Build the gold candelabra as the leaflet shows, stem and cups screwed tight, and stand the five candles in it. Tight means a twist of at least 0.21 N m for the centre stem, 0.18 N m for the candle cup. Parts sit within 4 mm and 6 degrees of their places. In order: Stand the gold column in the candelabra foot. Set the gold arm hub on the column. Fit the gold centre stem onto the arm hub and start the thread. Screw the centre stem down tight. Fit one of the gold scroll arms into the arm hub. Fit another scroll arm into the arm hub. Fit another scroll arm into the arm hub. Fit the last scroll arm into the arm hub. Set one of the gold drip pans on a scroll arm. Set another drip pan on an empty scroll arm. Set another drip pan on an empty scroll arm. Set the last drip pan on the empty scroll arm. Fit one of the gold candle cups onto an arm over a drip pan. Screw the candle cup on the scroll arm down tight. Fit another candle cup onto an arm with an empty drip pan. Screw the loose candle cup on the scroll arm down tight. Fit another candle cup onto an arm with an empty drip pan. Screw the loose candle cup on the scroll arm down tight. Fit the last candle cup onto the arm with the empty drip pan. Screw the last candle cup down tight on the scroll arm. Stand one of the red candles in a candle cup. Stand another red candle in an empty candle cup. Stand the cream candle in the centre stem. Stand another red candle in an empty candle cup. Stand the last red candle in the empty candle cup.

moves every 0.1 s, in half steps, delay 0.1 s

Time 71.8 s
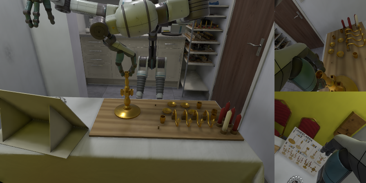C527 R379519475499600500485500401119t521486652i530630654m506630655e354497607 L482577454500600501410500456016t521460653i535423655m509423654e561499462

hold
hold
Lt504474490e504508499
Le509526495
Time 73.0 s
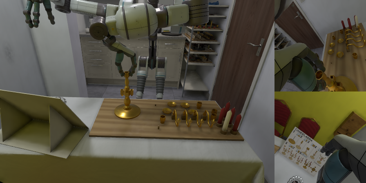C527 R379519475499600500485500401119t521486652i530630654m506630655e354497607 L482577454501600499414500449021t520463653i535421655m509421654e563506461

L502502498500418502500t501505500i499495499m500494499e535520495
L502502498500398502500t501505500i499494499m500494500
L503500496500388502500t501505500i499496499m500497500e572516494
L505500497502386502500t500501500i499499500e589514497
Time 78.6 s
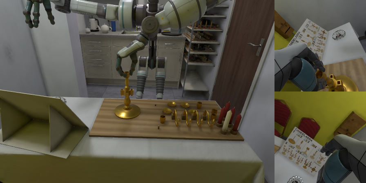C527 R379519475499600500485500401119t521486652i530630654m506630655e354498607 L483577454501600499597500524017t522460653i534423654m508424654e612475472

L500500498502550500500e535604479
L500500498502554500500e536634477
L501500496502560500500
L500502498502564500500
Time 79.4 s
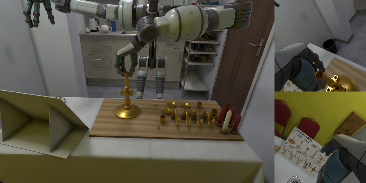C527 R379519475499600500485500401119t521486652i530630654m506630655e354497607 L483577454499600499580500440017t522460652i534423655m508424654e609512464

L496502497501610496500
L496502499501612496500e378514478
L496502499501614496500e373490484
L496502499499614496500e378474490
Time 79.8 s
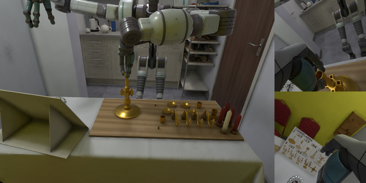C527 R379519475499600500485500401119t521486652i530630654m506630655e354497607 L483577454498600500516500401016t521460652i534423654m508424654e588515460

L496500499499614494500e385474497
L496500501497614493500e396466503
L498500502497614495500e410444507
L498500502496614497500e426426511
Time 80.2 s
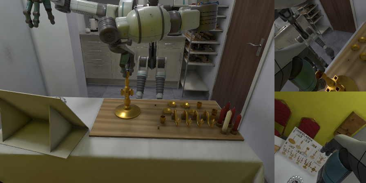C527 R379519475499600500485500401119t521486652i530630654m506630655e354497607 L483577454499600501441500419017t521460652i534423654m508423654e568508460

L498500502496604497500e439426513
L498500502497566495500
L500500500
L500500500498504500500
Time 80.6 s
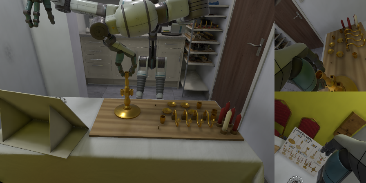C527 R379519475499600500485500401119t521486652i530630654m506630655e354497607 L483577454500600500410501456016t521460652i534423654m508424654e561499462

hold
L500500500
hold
Le503520496
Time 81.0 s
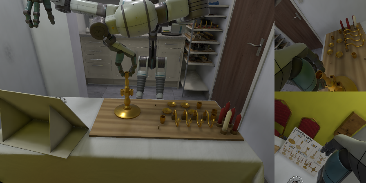C527 R379519475499600500485500401119t521486652i530630654m506630655e354497607 L483577454500600500410500456017t521460652i534423654m508424654e561499462

Le509540493
Lt502479493i498512496m500512495e509544493
Lt501490498i499505499m500505498
Lt500500499i500499500m500499500
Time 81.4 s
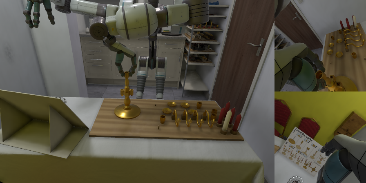C527 R379519475499600500485500401119t521486652i530630654m506630655e354498607 L483577454500600500410500456017t521461653i534423655m508424654e562506461

L500500500498496500500t500501500
L500500500500490500500i500499500m500499500
L500502500500468500500m500499500
L500502498500442500500t500501500i500498500m500498500
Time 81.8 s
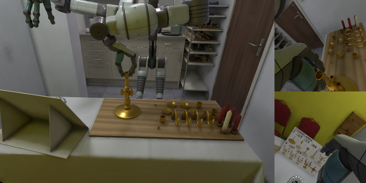C527 R379519475499600500485500401119t521486652i530630654m506630655e354498607 L483577454500600499415500448021t521463653i534421655m508422654e563506461

L500502498500416502500t500504500i499496500m500496500e535522495
L503500496500398502500
L503500496500388502500t500502500i500497500e572516494
L504500499502386502500t501501500i500499500e589514497
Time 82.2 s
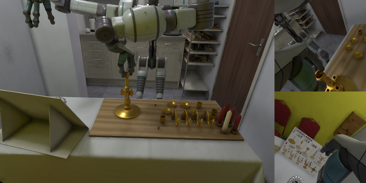C527 R379519475499600500485500401119t521486652i530630654m506630655e354498607 L483577454501600498464499407028t520466653i534417655m508418654e572511460

L504500499501386504500m501499500e603508501
L504498499501386504500e614504506
L504500499501386504500e621494514
L504500501499386504500
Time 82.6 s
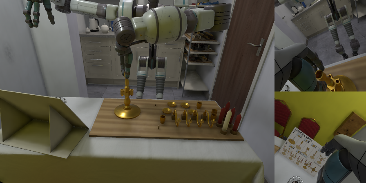C527 R379519475500600500485500401119t521486652i530630654m506630655e354498607 L483578453502600499541498409029t521467653i534416655m509417654e593510461

L504498501499390506500e616470525
L504498503499394506500
L504496503499404506500e579442528
L501498504499420506500
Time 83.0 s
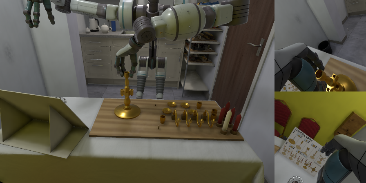C527 R379519475499600500485500401119t521486652i530630654m506630655e354498607 L484577454502600500592498460029t521467653i534417655m509417654e611502466

L502498502499432506500e533420523
L502498502499436504500
L502498502498440502500
L499498504498446502500e487412520
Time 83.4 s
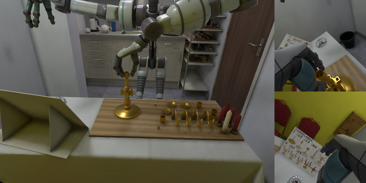C527 R379519475499600500485500401119t521486652i530630654m506630655e354498607 L484577454501600500600499509029t521467653i534417655m509417654e614484470

L499498504498452502500e492448513
L502500502498452500500e503486505
L502504502498450500500
L500500500498444500500
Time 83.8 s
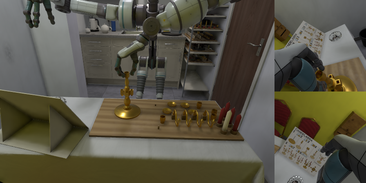C527 R379519475499600500485500401119t521486652i530630654m506630655e354498607 L484578454501600500592499539029t521467653i534417655m509417654e613479471

L498498502498440500500
L498498502498436500500e479512489
L498498502498426500500
L498500502498412500500e432502482
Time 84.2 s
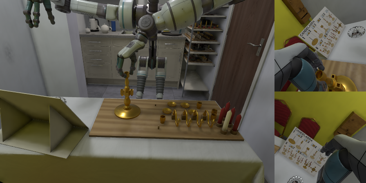C527 R379519475499600500485500401119t521486652i530630654m506630655e354497607 L484577454500600501566499575029t521467653i534417655m509417654e610481470

L497502504498398500500
L496500501496390497500e382492479
L494500501496388497500e369490483
L494500501497386495500
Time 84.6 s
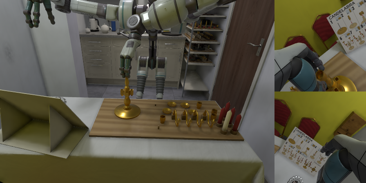C527 R379519475499600500485500401119t521486652i530630654m506630655e354497607 L483577454498600500499500600029t521467653i534417655m509417654e590481466

L496502501499386496500e378516488
L498500500501386496500
L498500500501410496500e415518498
L500502502501452494500
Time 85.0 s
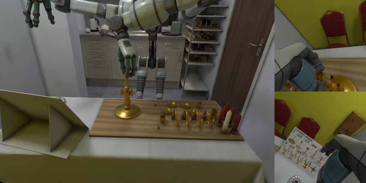C527 R379519475499600500485500401119t521486652i530630654m506630655e354497607 L483577454498600500428499570029t521467653i534417655m509417654e571486464

hold
hold
hold
Li500503500m500502500
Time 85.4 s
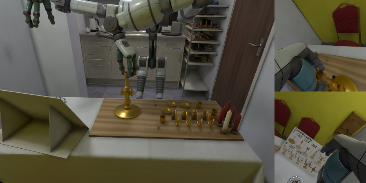C527 R379519475499600500485500401119t521486652i530630654m506630655e354497607 L483577455500600500427500568029t521467653i534417655m509417654e568485464

L500500500500504500500t500497501i500506500m500505500
L500500500500510500500i500506500m500505500
L500500500500520500500t500496500i500506500m500505500
L500500500500544500500t500495500i500501500m500505500
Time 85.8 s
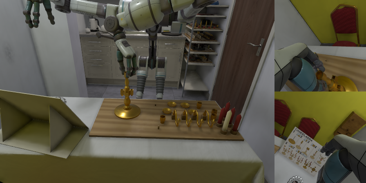C527 R379519475499600500485500401119t521486652i530630654m506630655e354497607 L483577455500600500432500573022t521464654i534421655m509422655e570485464

L502500502500568500500t500495499i499504499m500502499
L502500502500590500500t501485496i499510497m500506497e578480505
L502500500500602500500t502476492i498515495m499510495
L502498500500608502500t502473490i498517494m499512495e613488512
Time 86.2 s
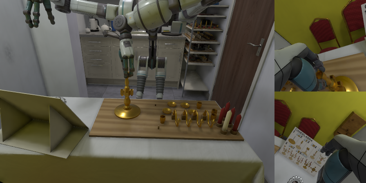C527 R379519475500600500485500401119t521486652i530630654m506630655e354498607 L483578455502600499491501600017t522461653i534423655m508424654e583482465

L504498501502610502500m499513495
L504498501502610502500i497516495e624502520
L504498499502606502500t502474491
L504498499502596502500m500513494e588498523
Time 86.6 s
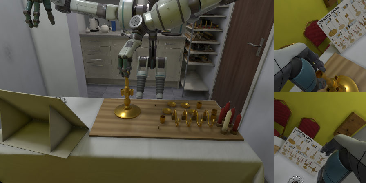C527 R379519475499600500485500401119t521486652i530630654m506630655e354498607 L483578455502600498561500579016t523460653i535424655m508424654e605481468

L504498499504586503500e555474524
L502498498504578503500e523452524
L502498498504568503500e512466516
L503498496502558500500
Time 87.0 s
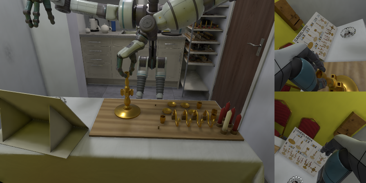C527 R378519475499600500485500401119t521486652i530630654m506630655e354498607 L484578454501600499592500539016t523460653i535423655m508424654e611475472

L503498496502552500500
L500498498502548500500e509520495
L500498498504548501500t499475491
L500498498502550500500
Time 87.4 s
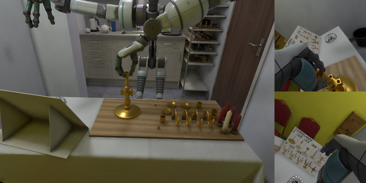C527 R379519475499600500485500401119t521486652i530630654m506630655e354498607 L484578454500600499600500506016t524460653i535423655m508424654e613480471

L500498498502554500500
L500498498502554498500e503580482
L500498498502554498500
L500498500502554498500
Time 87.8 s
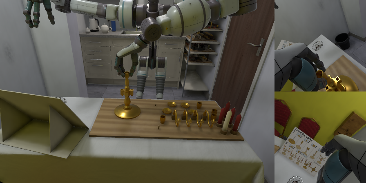C527 R379518475499600500485500401119t521486652i530630654m506630655e354496607 L484577454500600499596500473016t526460653i535423655m508425654e614496468

L500500500502554498500t495475491i496517494m500511495e466554481
L500498500500554498500
L500498500500544498500
R500498500 L500500500500494500500t492475490i497518493e506492503
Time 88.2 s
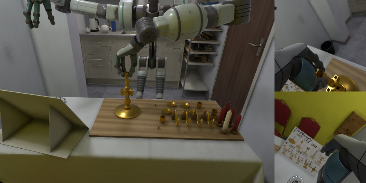C527 R379519475499600500485500401119t521486652i530630654m506630655e354498607 L483577454499600499582500442015t528460653i533421655m507426654e609506465

Le513482506
hold
hold
Lt492475490i498518494
